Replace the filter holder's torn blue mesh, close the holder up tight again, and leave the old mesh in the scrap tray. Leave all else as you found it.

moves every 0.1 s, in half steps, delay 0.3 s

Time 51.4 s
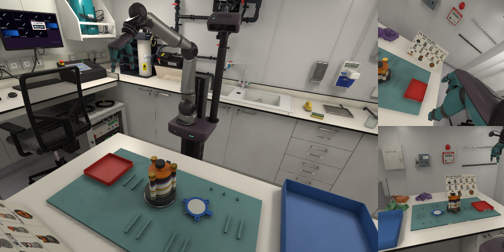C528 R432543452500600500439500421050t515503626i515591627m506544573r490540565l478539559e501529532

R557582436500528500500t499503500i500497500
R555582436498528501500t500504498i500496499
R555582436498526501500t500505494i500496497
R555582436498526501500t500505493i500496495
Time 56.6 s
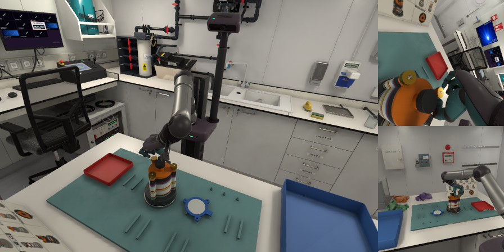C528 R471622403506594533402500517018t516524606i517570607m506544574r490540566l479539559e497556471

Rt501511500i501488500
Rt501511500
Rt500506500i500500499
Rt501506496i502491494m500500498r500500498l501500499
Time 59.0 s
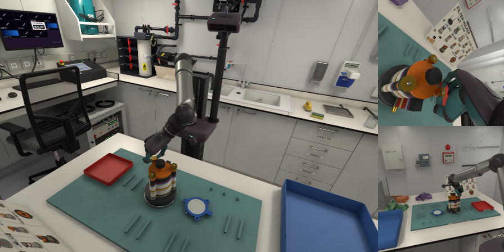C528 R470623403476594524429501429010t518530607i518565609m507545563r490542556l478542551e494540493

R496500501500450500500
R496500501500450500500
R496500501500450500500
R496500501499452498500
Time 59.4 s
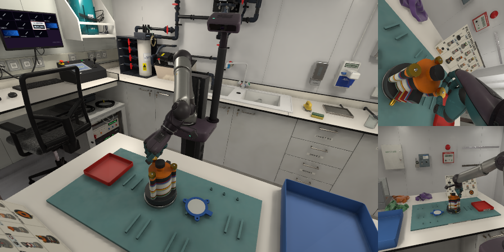C528 R469623403470594517452501412010t518530607i518565609m507545563r489543556l478542551e493537500

R496500501497466499500
hold
hold
R496500501500498500500
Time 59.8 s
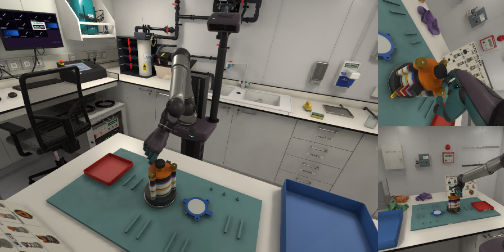C528 R469623402467594508478501402010t518530607i518565609m507545563r489543556l478542551e490535505

hold
hold
hold
Rt500514494i502484492
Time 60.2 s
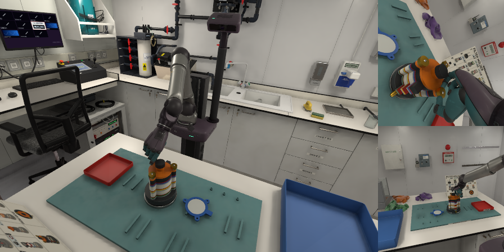C528 R469623402467594506483500401010t518530607i518565609m507545563r489543556l478542551e490535507

Rt499500500i500499500
Rt500498500i500502500
Rt500495501i500505500
Rt500492501i500508499m500499503r500499502l500499501
Rt499492501i499506499m500499506r501496504l501497503
Rt499497498i499503499r500499505l501498505
Rm500500506r500499503
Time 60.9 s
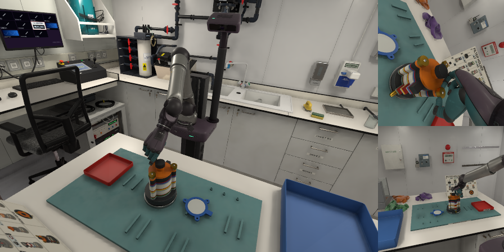C528 R469623402467594506483500401015t517526607i518568609m507545563r489543556l478542551e489535507

R500492504t500502499m499500506r500501505l500500502
R500480504l500500502
R504456500500504500500
R512426498500508500500m500500501r500500502l500500502e501494515
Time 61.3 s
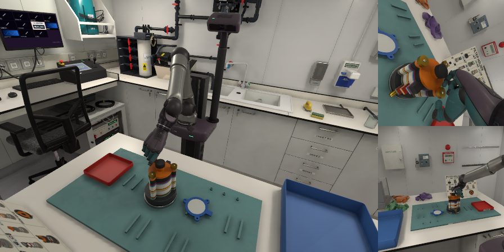C528 R469623402467594506483500401022t516521606i517572608m507543570r490541561l479539556e489535506

R539424485500526500500
R576448469500554500500r500499501l501500502
R605484456500572500500i500499500r500499501
R612508451500578500500
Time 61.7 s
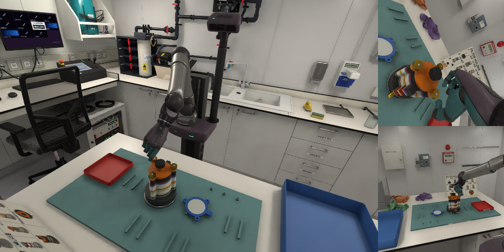C528 R470616401467594507480500402021t517522607i517572608m506543574r490541565l478539558e490534508

R590524462501564502500
R556532479501540502500
R525530493
R505518502
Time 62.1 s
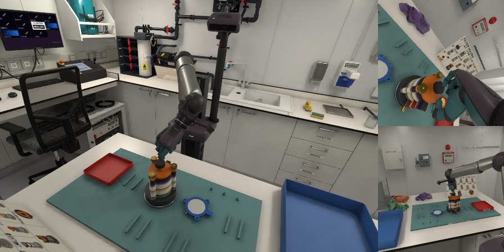C528 R486613395473594519446501416020t517522607i517571608m506543574r490540566l479539559e495538497

hold
R499502503
hold
hold
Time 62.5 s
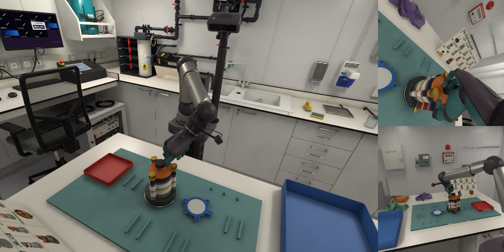C528 R491617393474594522436501423020t517522607i517571608m506543574r490540566l479539559e499543488

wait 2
R500508504498500501500
R500520504
R501530504
R501532504
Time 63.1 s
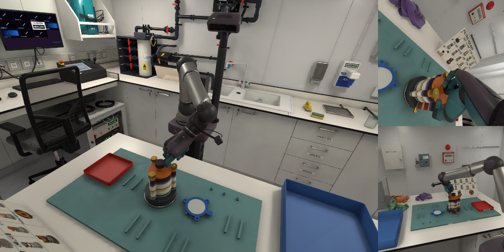C528 R491617393474594522436501423020t517522607i517571608m506543574r490540566l479539559e499543487

R501522504
R500512504
hold
Rt501506500i501494500
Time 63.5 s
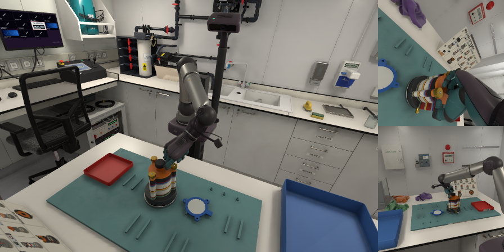C528 R491621393474594522436500423020t517522607i517571608m506543574r490540566l479539559e499543486

Rt501512500i502488501
Ri501489500
Rt500508500i500501500
Rt500500497i501494496
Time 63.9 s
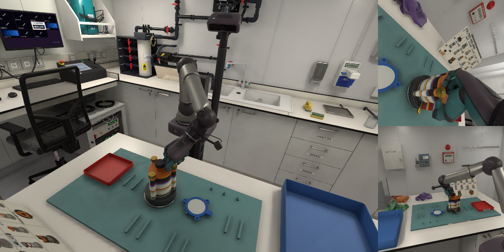C528 R491623393474594522436500423019t517523607i517570608m506543574r490540566l479539559e499543486

Rt501510493i503484490m500500498r500500498l500500498
Rt502519488i505474484m500500497r500500497
Rt503523487i506474483m500500497l501500497
R501498504498496501500t503526486i506473483m500500497r500500497
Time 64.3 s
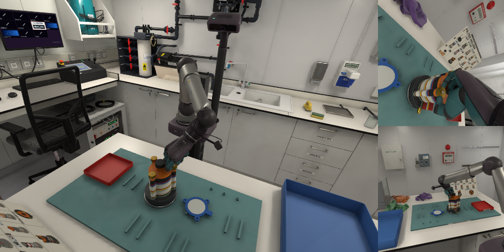C528 R491623393474594522436500423010t517530607i517567609m506543574r490540566l479539559e499543486

R501498504498484501500i506473482m500500497r500500497l501501498
R500498504500468500500m500500497l500500498
R499498503500458500500m500500497r500500497l500500498
R499500503500452500500
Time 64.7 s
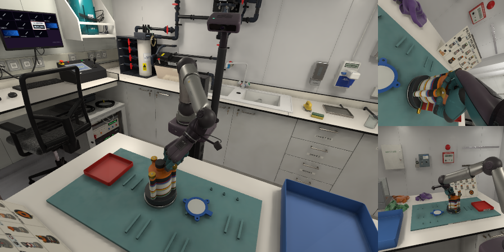C528 R491623393474594522436500423010t517529606i518564608m506543570r490540563l479539556e499543486

R499500503500450500500i507472480m500500497r500501497l500501498e472484534
R498500501500448500500
R500500500500448500500
R500500500498448501500m500501498r499501498l500501499
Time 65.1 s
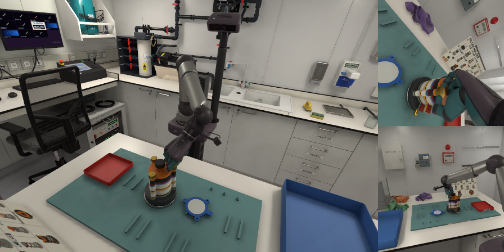C528 R491623393470594516452500412009t521530606i517565609m506543567r490540559l479539554e497541491

R500500500497448499500
R500500500497448499500
R500500500497446499500t498524487i507472479m500501499r500502499l500501499
R500500500498448501500
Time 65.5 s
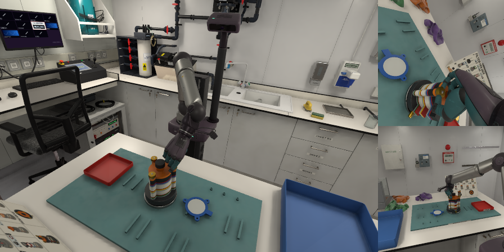C528 R490623393467594508478500402009t522530606i517565609m506544564r490541557l479541552e493539496

R498500501498448501500
R498500501500450500500
R498500501500450500500
R498500501500450500500
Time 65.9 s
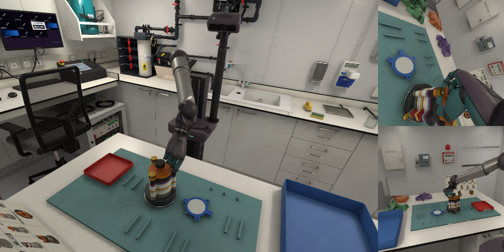C528 R490623392466594497508500400010t518530606i517565609m506545563r490543556l478542551e488537500

R498500501499450498500
R498500501499448498500
R500500500499448498500e397546498
R500500500499450498500
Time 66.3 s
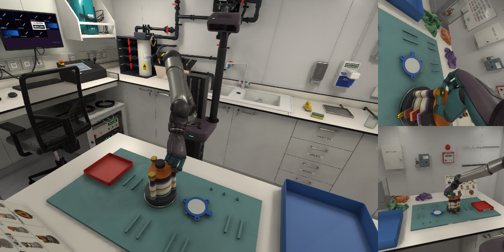C528 R491623392468594488535500407010t518530607i517565609m506545562r490543556l478542551e479539502

R500500500499450498500
R498498501499452498500
R498498501497464499500
hold
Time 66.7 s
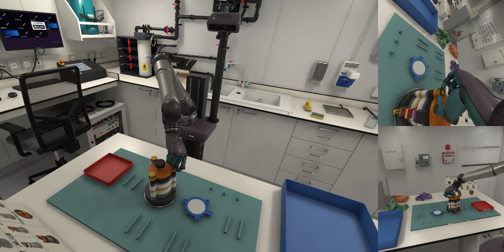C528 R491623391473594480561500420010t518529607i517564609m506545562r490543556l478542551e464545503

hold
R500498500500498500500
hold
hold
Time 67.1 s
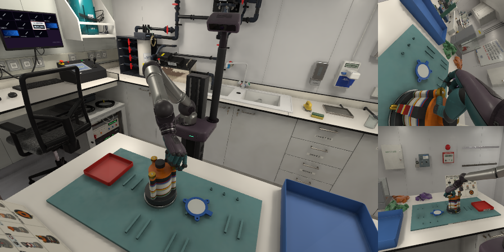C528 R491623391478594474576499435010t518529607i517564609m506545562r490543556l478542551e452553502

Rt500514494i503484492
Rt500501500i500499500
Rt500498500i500502500
Rt500496500i500505500
Rt499492500i499508499m500499503r500499502l500499501
Rt498492500m500499506r500496504l501498505
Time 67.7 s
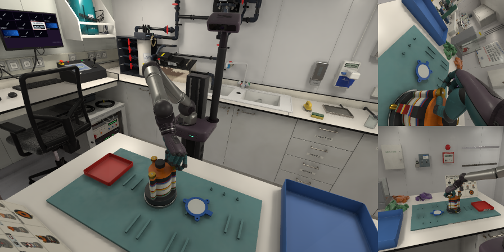C528 R491623391478594473577500436011t518529607i517564609m506545562r490543556l478542551e452553501

Rt499497499i500503499r500499505l500499503
Rm500500506r500499503l501499506
R499492503t500502500i500499500m500500506r500501504l500499504
R499480503
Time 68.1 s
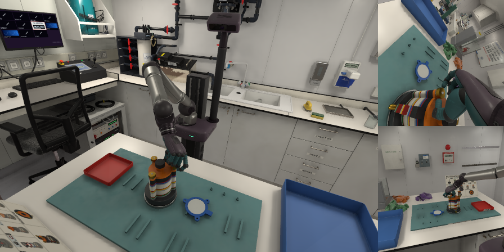C528 R491623391479594473577499436022t517521607i517572608m506544565r490542558l478541552e452553501

R496454500500506500500m500500503r500501503l500499502
R487426494500512500500r500500502
R466424479500532500500l501500501
R436450456500560500500r500499501e562466489
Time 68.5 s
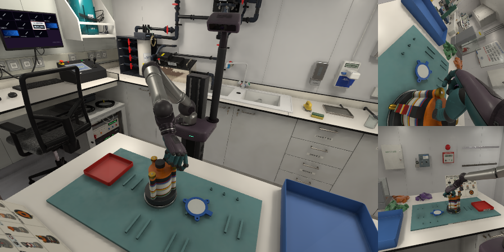C528 R491622391479594474577500436021t517522606i517572608m506544573r490541563l478539558e452553502

R414484441500580500500r500499501e576470469
R405508435500588500500e579480453
R420520447498574501500e563490453
R449528468498548501500r500500501
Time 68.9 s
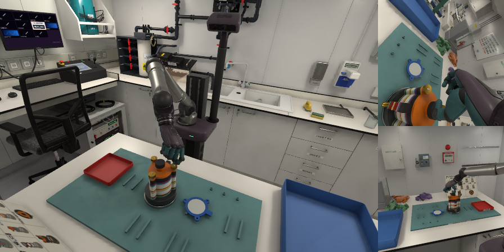C528 R486612388475594478566500425021t517522607i517571608m506544574r490541565l479539559e458548503

R476528488
R491520499
R497510503499502503500
hold
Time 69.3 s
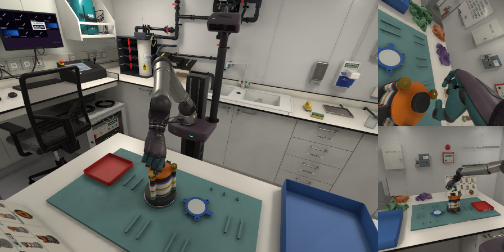C528 R473614379469594490529500404021t517522607i517571608m506544574r490540566l479539559e468546496

hold
hold
hold
hold
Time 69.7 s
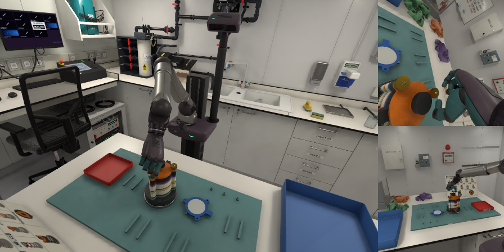C528 R471617378467594491526500403021t517522607i517571608m506544574r490540566l479539559e469546495

R499510503
R499522503t500501500
R499532503
R499532503
R499524503
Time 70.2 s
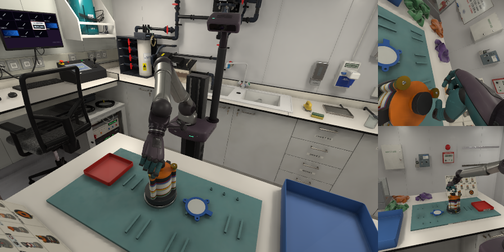C528 R471618378467594491526500403021t517522607i517571608m506544574r490540566l479539559e469546494

hold
hold
Rt501505500i501494500
Rt501511500i502488500
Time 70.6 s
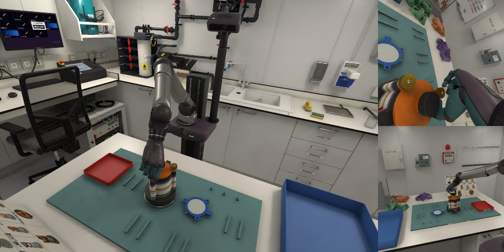C528 R471623378467594491526500403020t517523607i517571608m506544574r490540566l479539559e469547493

Rt501511500i502488500
Ri500499500
Rt500505496i501491494m500500499r500500498l500500499
Rt502515490i504481487m500500497r500500497l500500497
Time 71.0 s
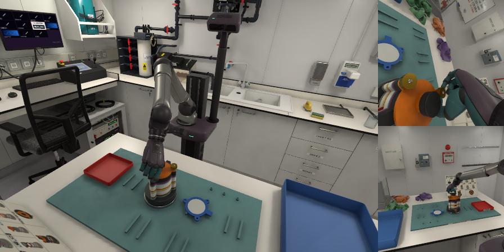C528 R471623378467594491526500403011t517529607i518565609m506544574r490540566l479539559e469547493

R498500501500498500500t503523485i506474481
R499498503500484500500t503523487i506475483m500500497r500500497
R497498503500468500500t503526485i506473482m500500497r500500497l501501498
R499498503500456500500m500500497l501501498
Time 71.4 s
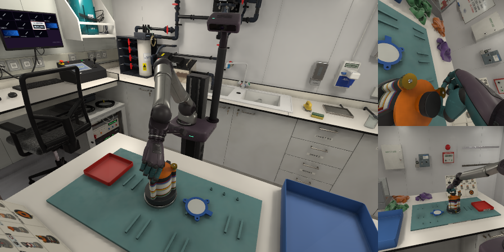C528 R471623378467594491526500403010t517529606i517564608m506544572r490540564l479539558e469547493

R499498503500452500500m500500497r500500497l501501498
R499498503500450500500m500500497l500500498
R501498502499448498500t499525486m500500497r500500497l500500498
R501498502499448498500
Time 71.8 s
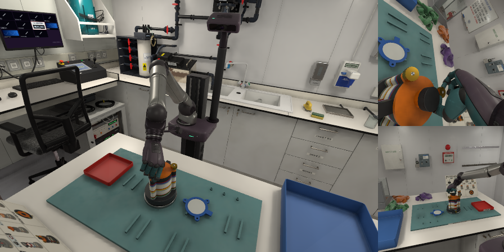C528 R471623378469594486542500409010t521530606i517565609m506544568r490540561l479540555e463550494

R503500501497448499500i507471479m500500497r500501498l500501498
R503500501497448499500
R503500501497448499500
R503500501500448500500t497523487m500501499r499501499l500501499
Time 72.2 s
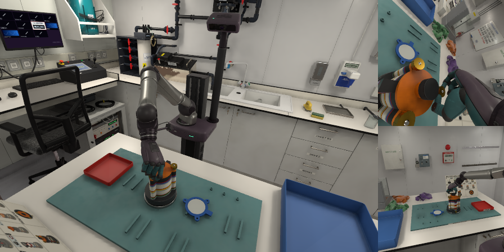C528 R471623378474594478565500424009t523531606i517565609m506544565r491540558l479540553e452558494

R503500501500448500500e465570470
R503500501500448500500
R503500501499448498500t498524486r500502499
R503500501499448498500
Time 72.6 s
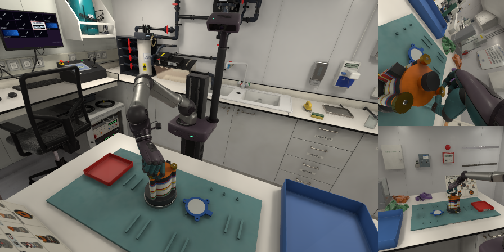C528 R471623377481594472584500446009t521531606i517565609m506545563r490541557l478542551e443568492

R503500501499448498500
R503500501500450500500
R503500501500450500500
R503500501500450500500
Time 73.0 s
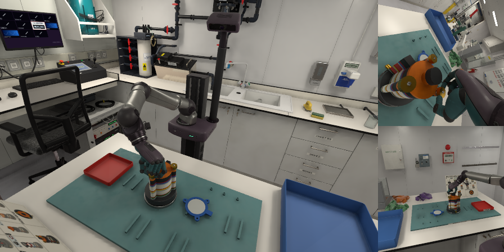C528 R472623377491594467596500472010t519530607i517565609m506545562r490543556l478542551e440578487

R503500501500450500500
R503500501500450500500
R503500501500452500500
R503500501500466500500
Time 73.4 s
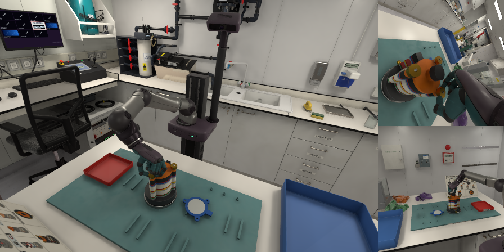C528 R473623377501594466600499501010t518530607i517565609m506545562r490543556l478542551e442584479

hold
hold
R503500501501498502500
hold
